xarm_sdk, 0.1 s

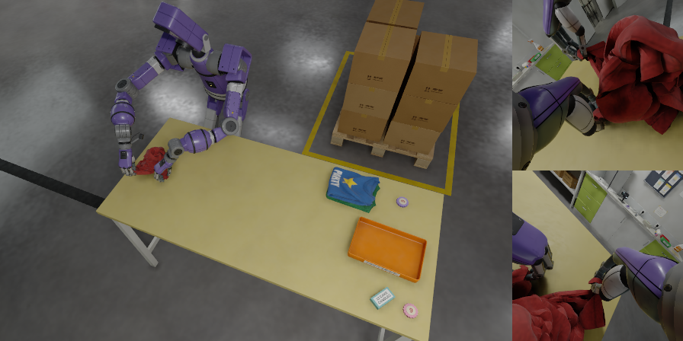R 674 -155 82, 0 0 -100, 95 32 0, 0, tips 18 44 122, 21 58 125, 4 56 125, -12 51 122. L 602 -27 15, 0 0 -100, -71 70 0, 20, tips 16 -34 122, 21 -67 124, 4 -70 124, -12 -69 122. Base. Camera 1356 882 1432, -54 -26 -80, -37 93 -5
right.set_servo_cartesian([673.8, -155.0, 82.0, 180.0, 0.1, 108.5])
right.set_gripper_position(0)
right.move_thumb(17.5, 44.1, 121.6)
right.move_index(21.5, 58.3, 125.5)
right.move_middle(4.4, 56.1, 125.3)
right.move_ring(-12.4, 51.2, 121.8)
left.set_servo_cartesian([602.1, -27.2, 14.5, 179.9, 0.0, -134.4])
left.set_gripper_position(177)
left.move_thumb(16.0, -33.5, 121.9)
left.move_index(20.8, -67.0, 123.8)
left.move_middle(4.2, -70.1, 124.1)
left.move_ring(-12.5, -69.1, 121.7)
base.move(0.0, 0.0, 0.0)

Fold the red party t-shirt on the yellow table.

right.set_servo_cartesian([673.9, -155.2, 82.0, 180.0, 0.1, 108.5])
right.move_thumb(19.3, 66.4, 110.3)
right.move_index(19.8, 38.8, 117.1)
right.move_middle(4.6, 47.5, 121.2)
right.move_ring(-12.4, 51.5, 121.8)
left.set_servo_cartesian([602.1, -27.1, 14.0, 179.8, 0.0, -134.4])
left.set_gripper_position(257)
left.move_thumb(15.0, -23.5, 123.9)
left.move_index(20.8, -70.0, 124.8)
left.move_middle(4.2, -70.5, 124.9)
left.move_ring(-12.5, -70.1, 121.7)
